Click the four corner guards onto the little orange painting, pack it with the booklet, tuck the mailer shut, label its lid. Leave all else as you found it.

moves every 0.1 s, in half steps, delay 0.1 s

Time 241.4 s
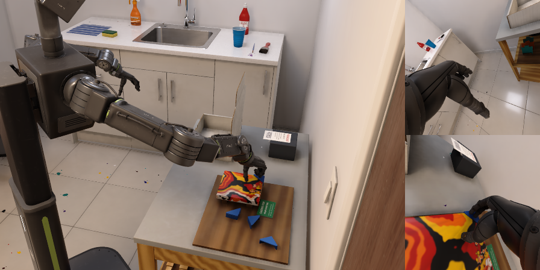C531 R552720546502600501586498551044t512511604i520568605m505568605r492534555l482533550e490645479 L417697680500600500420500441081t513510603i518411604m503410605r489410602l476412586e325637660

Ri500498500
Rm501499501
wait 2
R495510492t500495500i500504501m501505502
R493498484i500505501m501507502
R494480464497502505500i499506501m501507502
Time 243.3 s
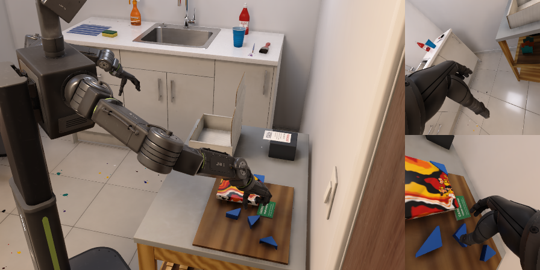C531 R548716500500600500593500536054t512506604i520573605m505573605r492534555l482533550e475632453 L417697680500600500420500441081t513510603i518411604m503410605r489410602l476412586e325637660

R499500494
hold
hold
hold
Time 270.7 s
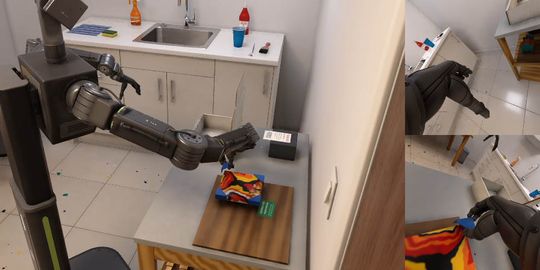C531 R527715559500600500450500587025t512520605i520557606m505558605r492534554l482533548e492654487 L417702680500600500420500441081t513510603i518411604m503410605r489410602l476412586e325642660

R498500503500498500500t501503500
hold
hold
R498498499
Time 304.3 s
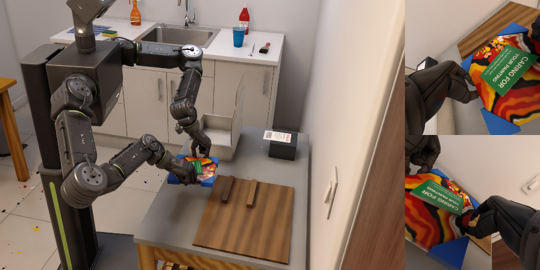C531 R493706518527596503596474487005t512527604i513553605m506537559r492535552l482534547e426658452 L500707555482598494402483512004t511472604i513447605m506464561r492466554l482467549e491636633

R495498507 Ll501500501
hold
hold
hold
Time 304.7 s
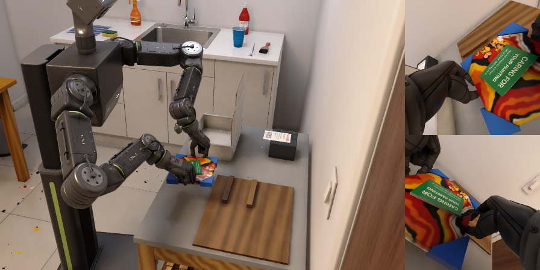C531 R492706518526596504596474487005t512527604i513553605m506537559r492535552l482534547e426658451 L500707555482598494402483512005t511472604i513447605m506464561r492467555l482467549e491634632

hold
B500506498
B500516496
L499496504500500500500 B501527494
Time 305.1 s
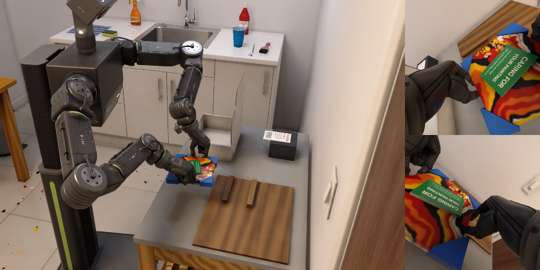C531 R492707519526596504596474487005t512527604i513553605m506537559r492535552l482534547e425659454 L500707556482598495402483512005t511472604i513447605m506464561r492467555l482467549e491634634

B501538492
B501548490
B501556487
L498498500 B501561486
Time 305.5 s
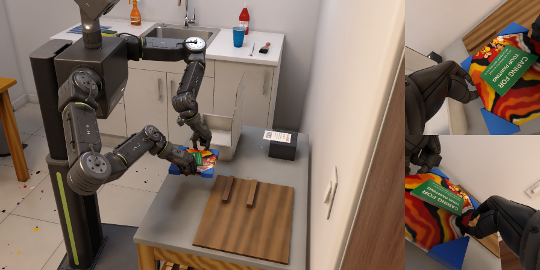C531 R493706537526596503595474484005t512527604i513553605m506537559r492535552l482534547e425659472 L502706573481598495403482515005t511472604i513447605m506464561r492467555l482467549e496634651

B502565485
B502568485
B502568485
B501566485
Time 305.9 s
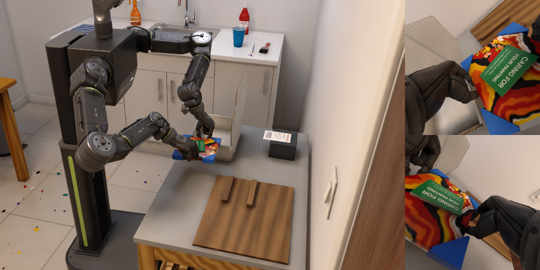C531 R496706560526596502595474480005t512527604i513553605m506537559r492535552l482534547e424659499 L506706596481598496403482519005t511472604i513447605m506464561r492467555l482467549e503634674

B501562486
B501556487
B502548489
B501539491
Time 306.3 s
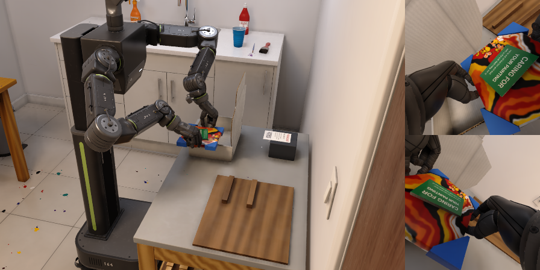C531 R498706580527596500594474476005t512527604i513553605m506537559r492535552l482534547e424659521 L510706616481598497404482523005t511472604i513447605m506464561r492467555l482467549e510634693

B501529494
B500517497
hold
hold
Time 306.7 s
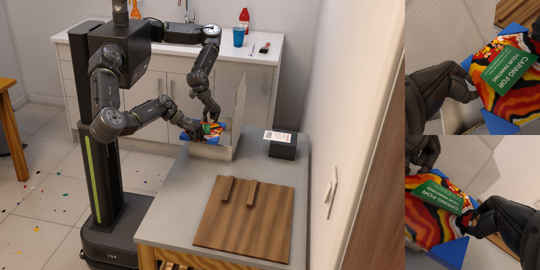C531 R500706588526596500593474475005t512527604i513553605m506537559r492535552l482534547e425658529 L512706623481598497405482524005t511472604i513447605m506464561r492467555l482467549e513634700

hold
R499498503
hold
hold
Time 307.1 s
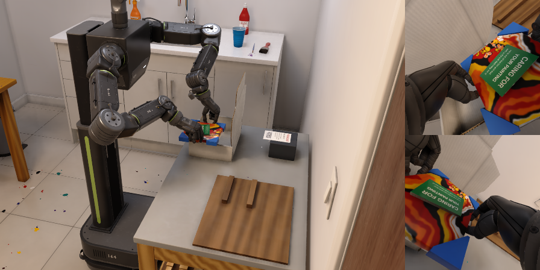C531 R499706586527596500593474475005t512527604i513553605m506537559r492535552l482534547e425658529 L512706622481598497405482524005t511472604i513447605m506464561r492467555l482467549e513634699

hold
hold
R504500511 L502498508e501490502
R510500524 L510500518e501480508
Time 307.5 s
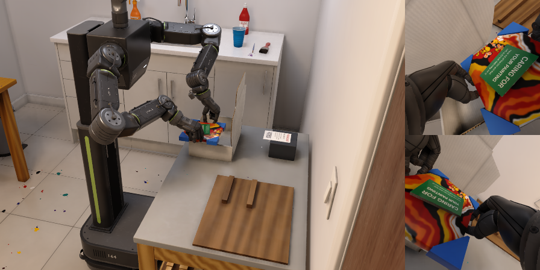C531 R499706587527596500593474475005t512527604i513553605m506537559r492535552l482534547e425659529 L512706622481598497405482524005t511472604i513447605m506464561r492467555l482467549e513634700

R522502543500498500500 L521500537e502474525
R532502559500496500500 L532502555500498500500e499476542
R540504571 L539504567
R544504578499496498500 L542506572
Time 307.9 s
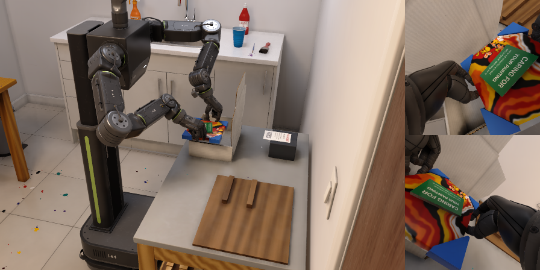C531 R503707592526596500594475476005t512527604i513553605m506537559r492535552l482534547e430662532 L515707628481598497404482524005t511472604i513447605m506464561r492467555l482467549e513630703

R545506582501496497500 L543506574500498500500e492504574
R545508580501494497500e596502549 L543508574
R539518569e591486542 L537518564501498497500
R534530554e575486537 L532530548
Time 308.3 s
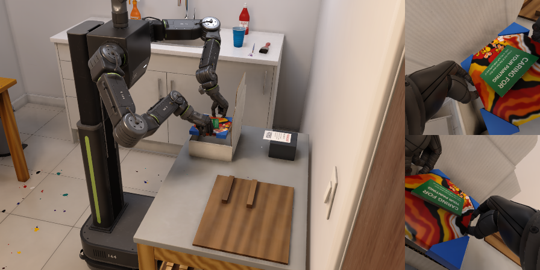C531 R511709605527596501594474478005t512527603i513553605m506537559r492535552l482534547e445667541 L523709641481598497404482522005t510472604i513447605m506464561r492467555l482467549e511630717

R526546534498498501500 L523548531
R517558520494498502500 L515560514506500498500
R510564511488498502500 L507564502511500496500
R505562509480498504500e509536535 L503564497520500496500
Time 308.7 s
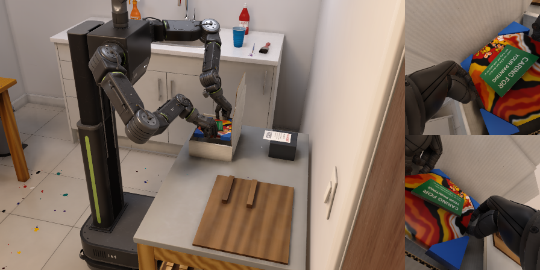C531 R515717609526596499594474479005t512527603i513553605m506537559r492535552l482534547e451669545 L527717645482598499404483521005t510473604i513447605m506464561r492467555l482467549e511635718

R504556513476498504500e469588552 L499558496525500494500
R502550512472498505500e418636579 L499552496529500493500
R497546505472500505500e404640586 L497544497529502493500
R493542498474500504500e418606579 L495536497525502494500
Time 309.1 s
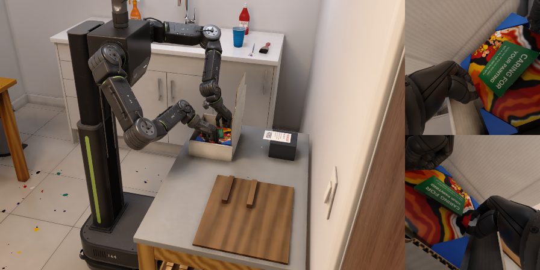C531 R516726610524596486595474483004t512528603i513553605m506537559r492535552l482534547e443685555 L527727645485598513403483518006t510473604i513445605m506463561r492467555l482467549e512640709

R492532496480500502500e449564556 L497526497520502496500
R495522497486500502500t500496501i500503501m500500502r500500502l500500501e469536535 L497518499
Re485518519
Ri500503501
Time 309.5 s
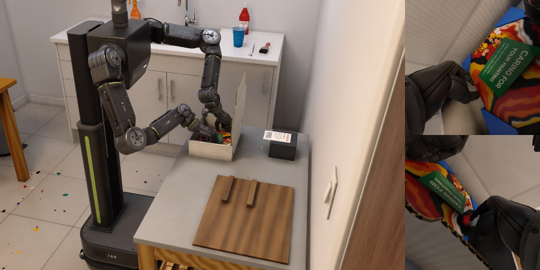C531 R515730609522595478596475485008t512525604i513554605m506537560r492535553l482534548e436693562 L527730645486597522403483517007t511474604i513446605m506463561r492467555l482467549e512642704

Rm500500502r500500502l500500501 L498500501
Rl500500501
Ri500501500
Rr500499501
L498500501
R497500499l500499501e493506504 L499500503502500499500
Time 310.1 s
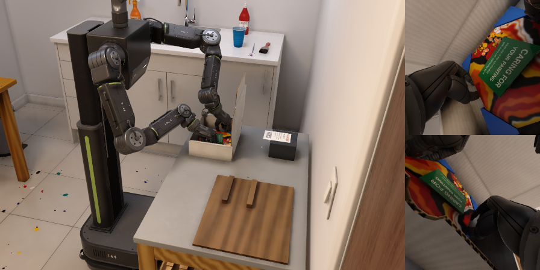C531 R515730609522595477596475485009t512524604i512555605m506537562r492534555l482534549e436693563 L527730645487597522403483517007t511474604i513446605m506463561r492467555l482467549e512642704

R498496494e487508504 L500496506
R497490490502498499500e482508502 L501490510504500499500
R496478489506500498500e479506499 L500478513
R494460489510500497500i500499500l501500500e474508498 L499460511
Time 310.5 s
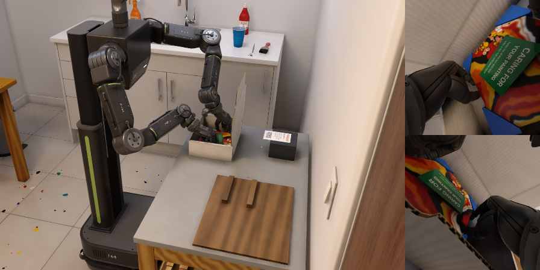C531 R515730608522595478596475485010t512524604i513556606m506537562r492534556l482533550e434694563 L528730646487596523403483517007t512475604i513446605m506463561r492467555l482467549e512641704

R492440490517500494500e474504492 L499440509497500499500t501501500i500499500m499500502r500500501
R492420488527500493500 L496420508494500500500l500500501
R491410486538500494500t500494500i500505500 L495410510485500501500t500506500i499494500
R492408482547500495500t500491500i500509500e488486475 L496406514473500502500t500510500i500491500e491448575
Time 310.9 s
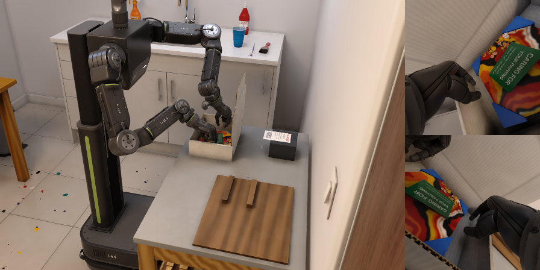C531 R514718606525597491595474482010t512523604i513555606m506537562r492534556l482533550e429694560 L527718648487597520403484518010t513476604i513445605m505464563r492467556l482467550e512634709

R495418477553498502500e481470449 L497414522456500502500e480460607
R497432472557496507500e481462443 L499428530439500501500i500495500
R498444469561494512500e482454439 L501442535425500501500
R500454468562494516500e480456444 L502454539416500500500
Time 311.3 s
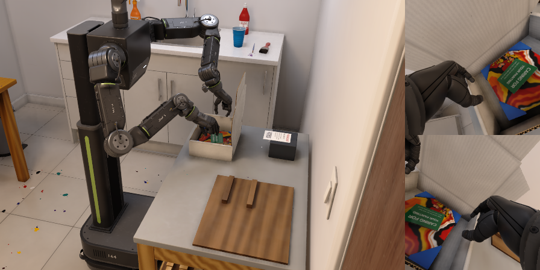C531 R514707603522595521596483477022t512515604i513564606m506537562r492534556l482533550e426689552 L527706650487599492403489522022t513485604i513437605m505463563r492467556l482467550e508630729

R501454464564498517500 L505456542415496502500
R500450460568504516500 L507452546416490508500
R495442453573514516500 L508444552423480521500
R490432449575524516500 L510434556429472534500
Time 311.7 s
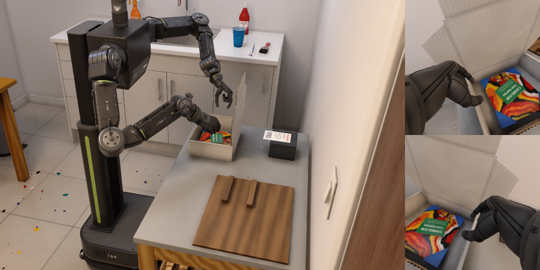C531 R514699598514583554596501473023t512515604i513564606m506537562r492534556l482533550e421683544 L529698656484585449402495521023t513485604i513436605m505463563r492467556l482467550e494635752

R490428449574532520500t500503500i500496500 L513430553436466544500t500497500i500502500
R493430452572536527500t501509499i501490499m500500499r500500498l500500499 L517430545445462551500t501488498i501511498m500500498r500499498l500500498
R502438461567536537500t500504500i500496500m499500500r500500499l500500501e491494492 L521438533456462560500t500497500i500502500m501500500r499500500l500500499e472464524
R514448472560536548500t500499500i500502500r500501500e531486492 L525448519470462569500t501489498i501511498m500500498r500500499l500500499
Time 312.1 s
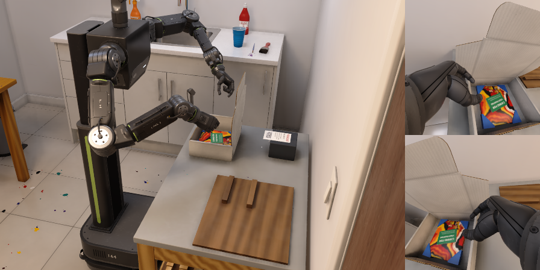C531 R513687591517558580588528461014t513521604i513557605m506537561r492534555l482533549e417680541 L531687662478559422404473506012t513478603i513443604m505464562r492466555l482467549e484632761

R524456482553534559500m500500501r500500501l500500501e555468482 L530456507478464576500t499505501i499496501m500500501r500500501l500500501
R528460489548534564500e565446468 L531462498486466580500
R529462491546532569500e566430464 L529462493487466584500
R527464491546532569500e563426467 L526460489489468583500
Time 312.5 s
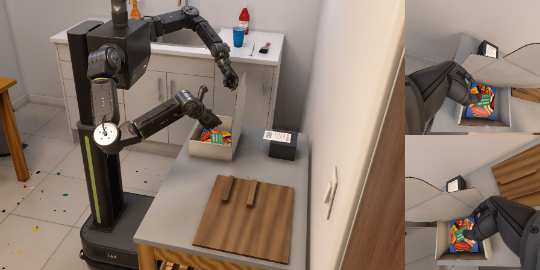C531 R517680589517539591564565460020t512517604i513562605m505537562r492534556l482533550e426673537 L536680663474540412424435493018t512482604i513440605m505464562r492466555l482467550e487627759

R527464491546534569500e560424472 L524460490489468583500t500501500i500499500
R527464491546534569500e556428478 L527462491489468583500
R529462491546534569500e554432485 L527462491489468583500
R529462491546532569500e551434490 L527462491489468583500
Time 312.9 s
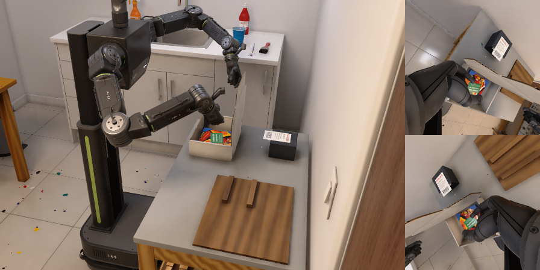C531 R522674588523522595526592472020t512517604i513562605m506537562r492534556l482533550e435662533 L541674661476523406464408487019t512483604i513439605m505464562r492466555l482467550e492626754

R529462491546532569500e548436493 L527464491489468583500
R527464493546532569500e545438496 L524464490489468583500
R525462494546532569500e542442499 L524464490491468583500
R525462494546532569500e540444502 L524462490491468583500e531522467
